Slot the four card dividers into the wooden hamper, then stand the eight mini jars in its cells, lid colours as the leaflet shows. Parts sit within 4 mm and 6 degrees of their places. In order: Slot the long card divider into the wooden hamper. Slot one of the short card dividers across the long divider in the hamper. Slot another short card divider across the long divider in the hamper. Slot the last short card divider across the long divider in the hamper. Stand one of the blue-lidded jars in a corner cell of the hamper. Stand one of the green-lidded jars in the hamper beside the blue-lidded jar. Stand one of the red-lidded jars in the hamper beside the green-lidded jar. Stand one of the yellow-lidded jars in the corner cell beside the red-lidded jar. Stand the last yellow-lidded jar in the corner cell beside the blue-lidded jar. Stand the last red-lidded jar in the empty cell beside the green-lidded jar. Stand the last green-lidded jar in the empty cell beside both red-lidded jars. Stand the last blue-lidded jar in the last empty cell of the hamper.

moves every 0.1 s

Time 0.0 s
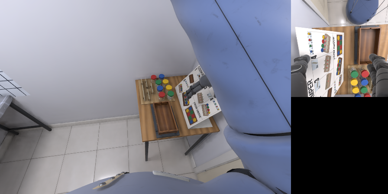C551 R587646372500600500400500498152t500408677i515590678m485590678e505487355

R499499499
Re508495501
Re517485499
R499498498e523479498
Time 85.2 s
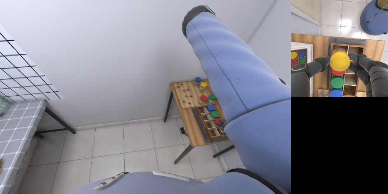C551 R636687341500600500401500485044t500466676i515532678m485533678e549548381

hold
R499503498
R499507497
R499509498
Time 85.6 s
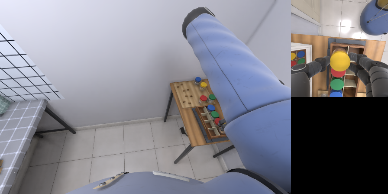C551 R636690340500600500401500485044t500466676i515532678m485533678e550549381

R499509498
R499512498
R499515499
R499515499
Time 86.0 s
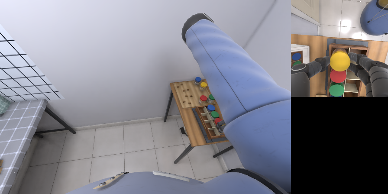C551 R636696340500600500401500485044t500466676i515532678m485533678e551555381

R499512499
R499508499
R499505499
hold
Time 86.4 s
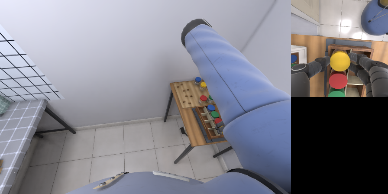C551 R636701340500600500401500485044t500466676i515532678m485533678e551558380

hold
R499499499t500517495i500487496m500485496
Rt500506499i500495499m500495499
Rt500499500i500501500m500501500
Rt500498500i500502500m500502500
Rt500497500i500503500m500503500
Rt500496500i500504500m500504500
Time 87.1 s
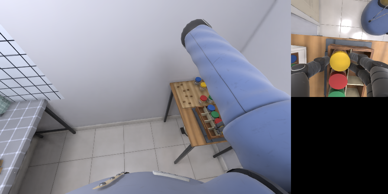C551 R636701340500600500401500485049t500464677i515534678m485535678e551559380

R499499499t500495500i500505500m500505500
Rt500497500m500503500
Rt500499500i500502500
hold
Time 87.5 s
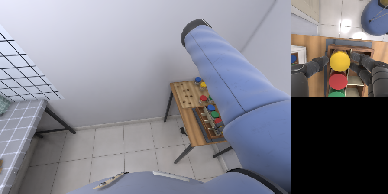C551 R636701340500600500401500485057t500459676i515539678m485539678e551559380

R499496499
R499486502
R499476507500499500500
R499474520499496500500
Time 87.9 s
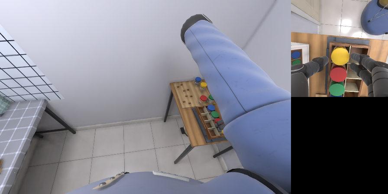C551 R636694343500600500401500483057t500459676i515539678m485539678e549554380

R499478535499494500500
R498487545500493500500e487488500
R499494549500492499500e489492499
R500499550500491499500
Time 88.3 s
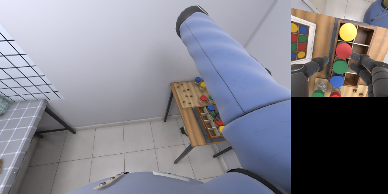C551 R636690363501600499404500472057t500459676i515539678m485539678e543547380

R499501551500490500500
R499501551500490500500
R498501550501490500500
R498501549501489500500
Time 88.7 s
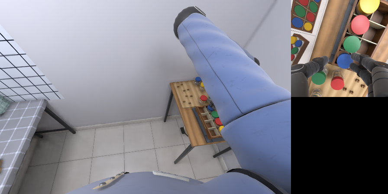C551 R636691387500600499410499457057t500459676i515539678m485539678e541548380

R499502549501489499500
R499502550501489499500
R499501550501490500500e515505501
R499501550501490500500
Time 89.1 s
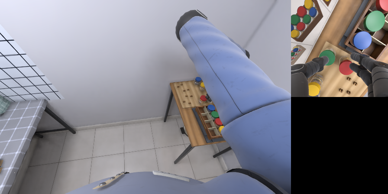C551 R636693409500600498418499443057t500459676i515539678m485539678e544551380

R500501551501490500500
R499501550501490500500
R499501550501490499500
R499501549502491499500
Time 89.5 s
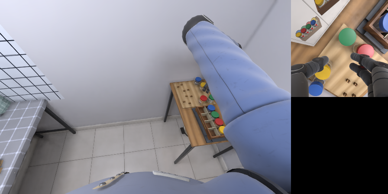C551 R635695433501600498428499431057t500459676i515539678m485539678e551555380

R499501547502492500500
R499500541501494500500
R500500532501496500500
R499499518502498500500
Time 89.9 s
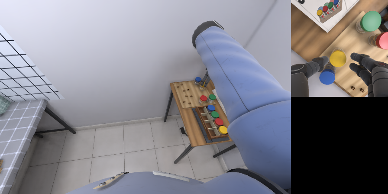C551 R635696449501600498434499425057t500459676i515539678m485539678e563560380

R498498504502499500500
hold
hold
hold
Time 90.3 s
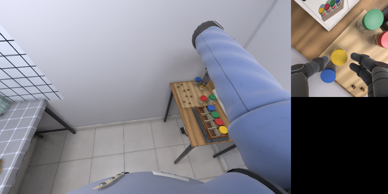C551 R635695450501600499434500425057t500459676i515539678m485539678e563560380

hold
R499508500t500498500i500503500m500503500
R499515501
R499517500t500498500
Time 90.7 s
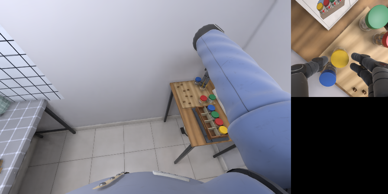C551 R635700451501600499434500425061t500458676i515541678m485541678e565563379

R499513499
R499506499t500499500
hold
hold
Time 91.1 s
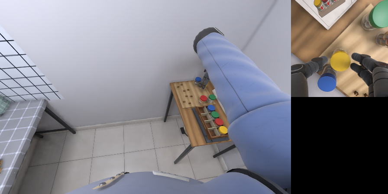C551 R635704451501600499434500425062t500457676i515541678m485542678e566566379

hold
hold
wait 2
R498498498
hold
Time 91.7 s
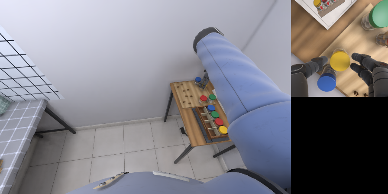C551 R635704451501600500434500425062t500457676i515541678m485542678e566566379

hold
hold
R499498499t500505500i500495500m500495500
hold
Rt500505500m500495500
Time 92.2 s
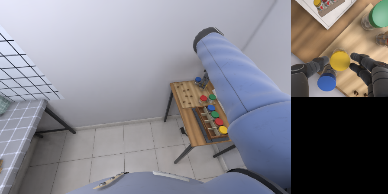C551 R635704451501600500434500425055t500461676i515538678m485538678e566566379

Rt500505500i500495500m500494500
Rt500505500i500495500m500494500
Rt500505500i500495500m500494500
Rt500499500i500499500m500499500
Rt500508498i500495499m500493498
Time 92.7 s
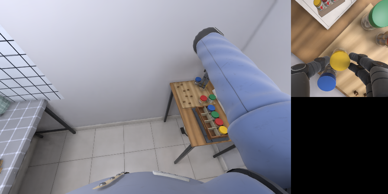C551 R635703451501600500434500425048t500464677i515534678m485534679e566566379

Rt500517495i500488497m500487496
Rt500524492i500483495m500482494
R499491497
R498478494t500523493i500483496m500482495
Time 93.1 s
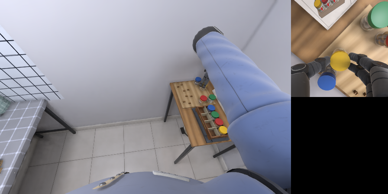C551 R635703450501600500434500425044t500466676i515533678m485533678e565565379

R494468486500497500500
R490466473500492500500
R486470461499488500500
R485476454499486500500e465487499
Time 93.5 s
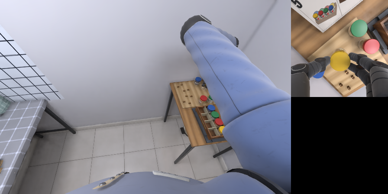C551 R631688437501600500445501416044t500466676i515533678m485533678e549555380

R484482451499484500500
R485485450498483500500
R484487448498483500500
R483487449498483500500e473493496
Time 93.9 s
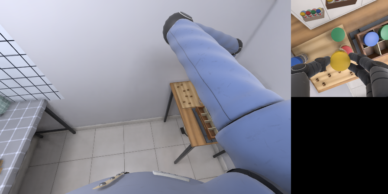C551 R624682415501600501469501405044t500466676i515533678m485533678e531552378

R483487449498483500500
R484487448498483501500e481489496
R484495449498484501500e484495496
R485508454498486500500
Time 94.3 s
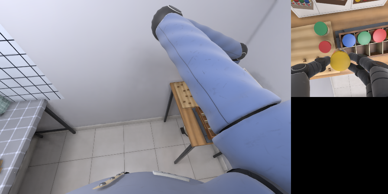C551 R618678394501600500493500400044t500466676i515533678m485533678e519546375

R487519463498488500500
R492524475498491500500
R496520486499495501500
R498509494499498501500
